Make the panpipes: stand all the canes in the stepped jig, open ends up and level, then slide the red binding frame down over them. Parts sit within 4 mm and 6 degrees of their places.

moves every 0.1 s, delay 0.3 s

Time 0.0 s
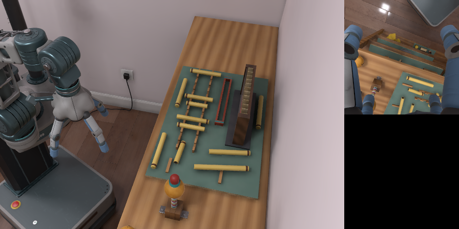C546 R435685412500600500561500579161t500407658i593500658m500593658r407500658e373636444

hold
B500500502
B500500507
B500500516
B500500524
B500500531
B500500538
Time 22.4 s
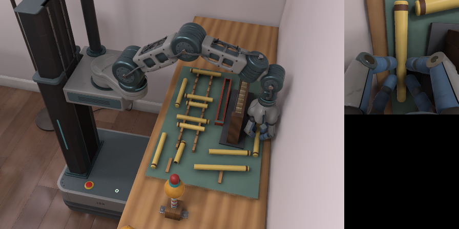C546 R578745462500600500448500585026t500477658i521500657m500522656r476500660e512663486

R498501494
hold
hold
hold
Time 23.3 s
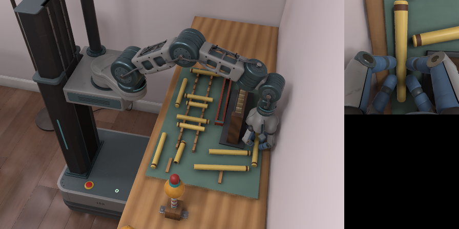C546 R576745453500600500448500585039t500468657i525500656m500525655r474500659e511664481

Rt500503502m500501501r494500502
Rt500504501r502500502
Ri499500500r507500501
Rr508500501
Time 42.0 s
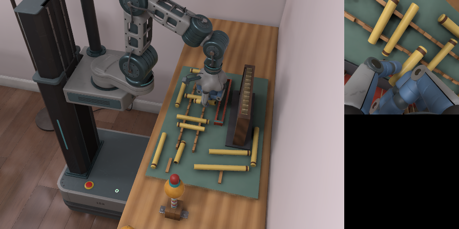C546 R535723482507600498548499588012t500488658i477500595m500519658r517500623e468636511

R518463475483514473500
R517462476483512473500
R517463477482510474500
R518467480481507475500
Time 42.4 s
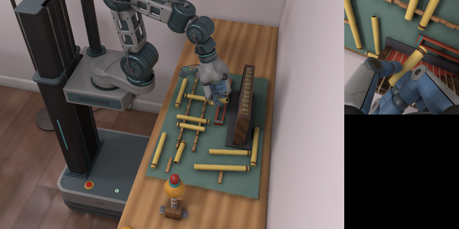C546 R542710471535590473565498576012t500488658i477500595m500519658r517500623e457637517

R518473484480504477500
R517483488480502481500
R516492493481499486500e512497507
R514500498485498492500e519496514
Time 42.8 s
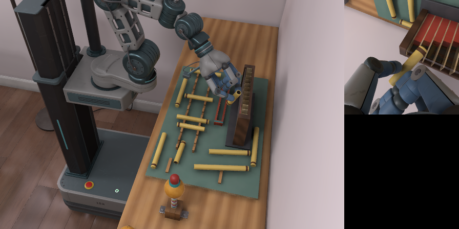C546 R550694461559562448572490569012t500488658i477500595m500519658r517500623e448640523

R510504500491498497500e522496522
R506504501495498499500e522497528
R502503500497499499500e520497529
R500502500497499499500e518497523
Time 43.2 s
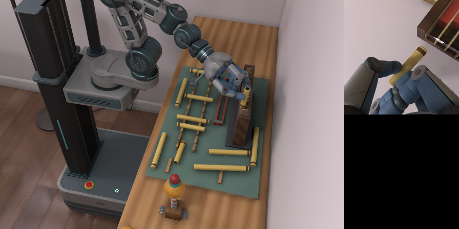C546 R557691458568536437570495572012t500488658i477500595m500519658r517500623e454639530

R500502500496499499500e515497516
R501503500497499499500
R502504500497499499500e510498503
R502503500
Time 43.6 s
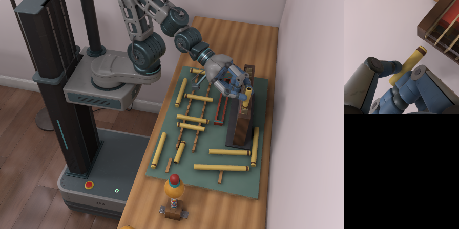C546 R557692458570533436568497573012t500488658i477500595m500519658r517500623e460638538

hold
hold
hold
hold
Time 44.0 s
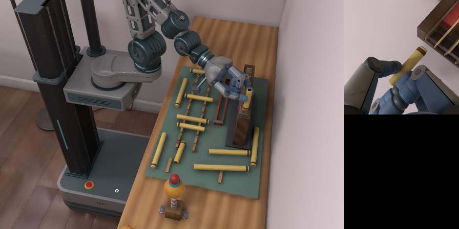C546 R558693458571530436568499574012t500488658i477500594m500519658r517500623e464637540

R500505500501500501500e505499501
R500511499e510498501
R500514500e513497500
R500514500e514497499
R500517500e517497497
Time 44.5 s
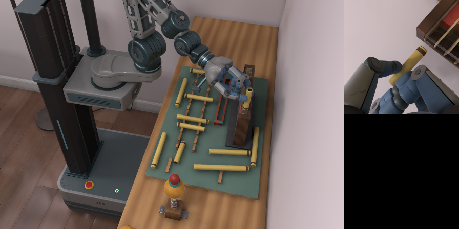C546 R558694458570530436568499574012t500488658i477500594m500519658r517500623e465637540

R500521500e518498493
R500520500e516499492
R499516500e512500492
R500508500e506500496
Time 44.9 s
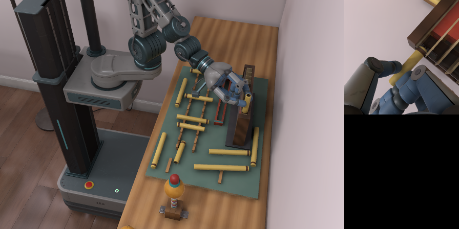C546 R558701458570531436567499574012t500488658i477500594m500519658r517500623e473636539

R500503499
hold
hold
Rt500488499m500508500r507500487
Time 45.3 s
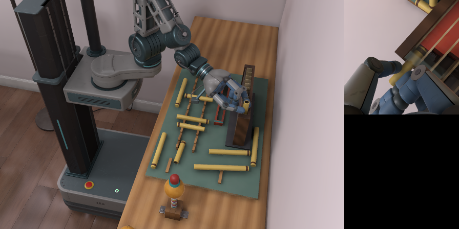C546 R558707458570531436568499574012t500488658i477500594m500519658r517500623e477636537

Rt500489498m500508499
Rt500489498
Rt500495500m500506500r507500486
Rt500501501m500502500
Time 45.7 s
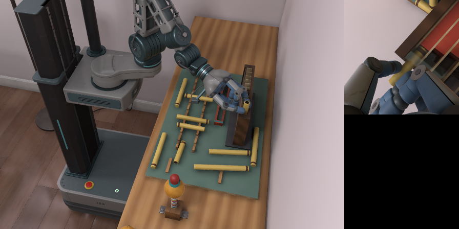C546 R558707458570531436567499574014t500486657i477500594m500519658r517500623e477636537

Rt500503502
Rt500504501m500499500
hold
hold
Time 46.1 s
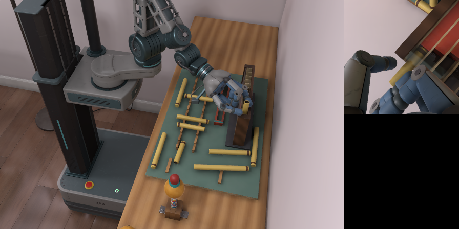C546 R558707458570531436568499574032t500476656i477500594m500527658r517500622e477636537

hold
R498495502
R497489503
R496480504e490500521
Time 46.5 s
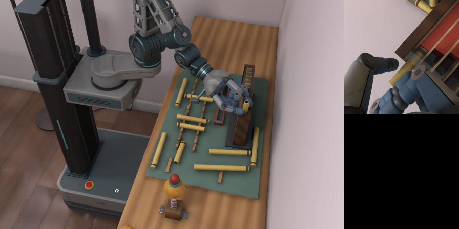C546 R558707458570531436568499574028t500480657i477500594m500526658r517500622e477636537

R497472502502500500500e490500526
R500468496509501498500e492500520
R502470486517502496500
R498483477524505496500
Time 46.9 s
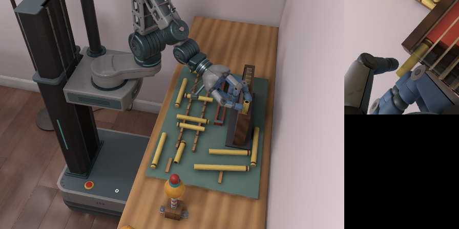C546 R557701459570531436568499574028t500480657i477500594m500526658r517500622e474636541

R491496473528507498500
R485509473530508501500
R480517474531509503500
R477524477531510505500
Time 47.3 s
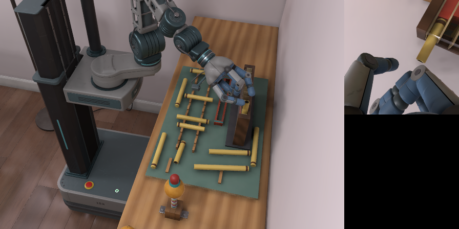C546 R556692451568547444572473564028t500480657i477500594m500526658r517500622e473636543

R474527480530510506500
R471530483530510507500
R469531486530510508500
R467532488530510510500
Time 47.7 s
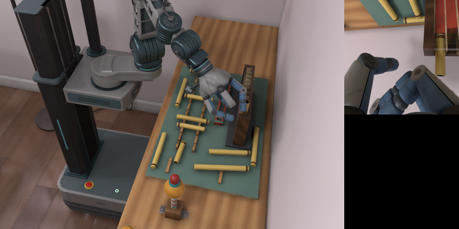C546 R546701442557573462582455536028t500480657i477500594m500526658r517500622e477636527

R466533490529510511500
R464533492528510512500
R462533495527509513500
R460533496526509514500
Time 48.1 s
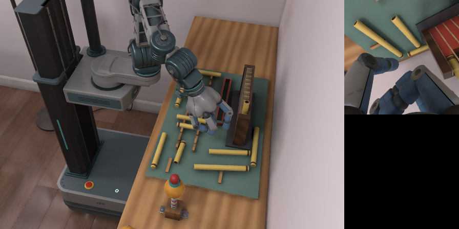C546 R534713438544589486590457507028t500480657i477500594m500526658r517500622e478637511

R460532497525508514500
R464529498523507513500
R469526499519506512500
R478519500513504509500
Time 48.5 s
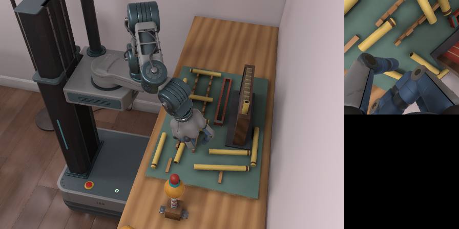C546 R517727436526595517596478481028t500480657i477500594m500526658r517500622e477643488

R487511501508502506500
R494505501
hold
R500500500
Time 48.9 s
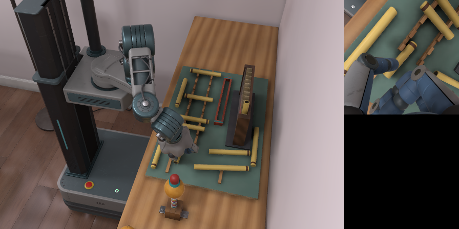C546 R505737436514591538595498470028t500480657i477500594m500526658r517500622e474650470

hold
hold
R501506500
R501512500
R501514501
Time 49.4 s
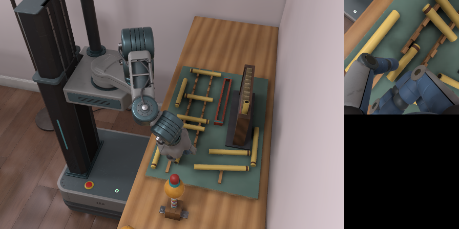C546 R504738436512591540595500470028t500480657i477500594m500526658r517500622e473651468

R500513501
R500511500500500500500
R500509500
R500506500
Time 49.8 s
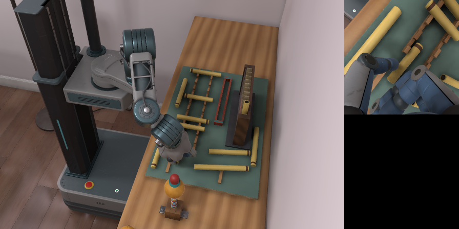C546 R504742437512591540595500470028t500480657i477500594m500526658r517500622e475653468

hold
hold
R500499500
hold
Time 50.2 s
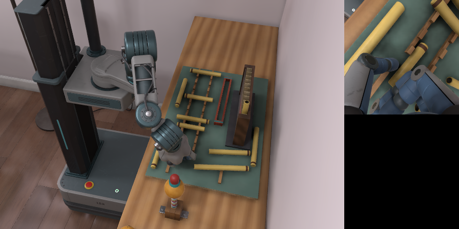C546 R504746437513591540595500470027t500480657i477500594m500526658r517500622e475654468

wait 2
Rt500509500m500492500
hold
Rt500507500
hold
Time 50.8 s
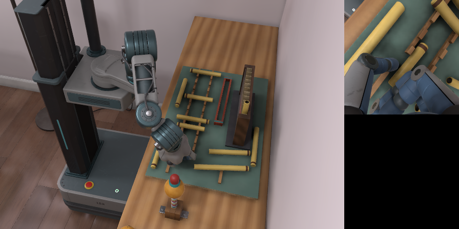C546 R504745437512591540595500470028t500480657i477500594m500526658r517500622e476654468

Rt500503499m500495499
Rt500504499m500493498
R501500500t500505498m500491497
Rt500506498m500490496
R500500500t500506497m500489495
Rt500507496m500489494
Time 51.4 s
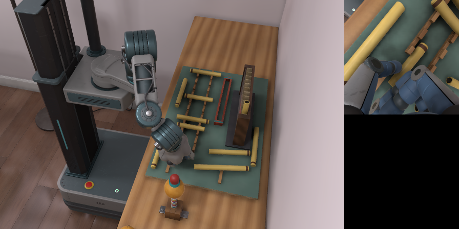C546 R504745437512591540595500470013t500487658i477500594m500520658r517500622e476654468

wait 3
R500496500
R500491500
R503482499497499500500
R509474499493499500500
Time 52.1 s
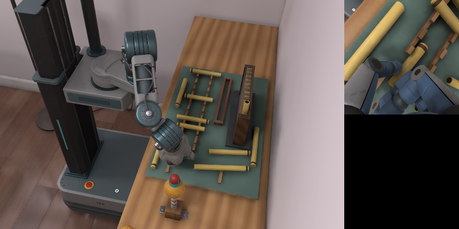C546 R504745436512591540595500470012t500488658i477500594m500519658r517500622e476654468

R520467498487499500500
R528464496482500499500
R535463495478500498500e517484552
R539463496476501496500
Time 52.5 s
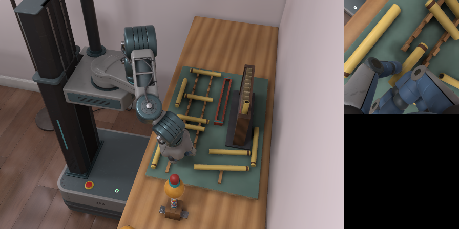C546 R507737436512593534596498471012t500488658i477500594m500519658r517500622e477648475

R540463498475501495500
R539463498475500495500
R539462501474499495500
R539461504473499495500
